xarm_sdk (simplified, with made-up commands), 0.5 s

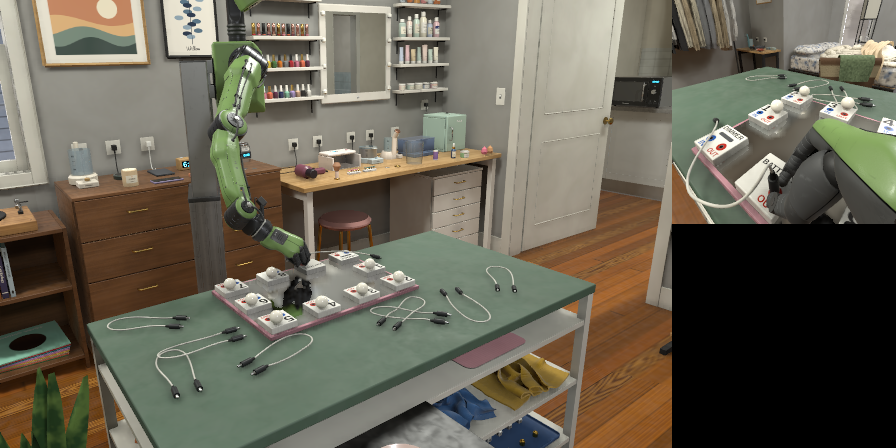R 135 -641 880, 38 38 -84, 71 -70 0, 3, tips 19 32 123, 16 58 123, 6 44 63, -10 43 56. Base. Camera -99 -2019 1415, 23 93 -29, 97 -24 -2
arm.set_servo_cartesian([135.2, -641.0, 879.8, 179.8, -32.7, 45.6])
arm.set_gripper_position(30)
arm.move_thumb(19.1, 32.5, 123.2)
arm.move_index(16.4, 57.5, 123.1)
arm.move_middle(6.3, 44.2, 62.9)
arm.move_ring(-10.2, 43.4, 56.1)
base.move(0.0, 0.0, 0.0)

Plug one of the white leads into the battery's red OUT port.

arm.set_servo_cartesian([140.3, -637.8, 894.7, 179.8, -32.7, 51.0])
arm.set_gripper_position(88)
arm.move_thumb(16.3, 29.4, 124.1)
arm.move_index(14.8, 64.6, 124.8)
arm.move_middle(6.3, 44.2, 66.9)
arm.move_ring(-10.2, 42.4, 61.1)
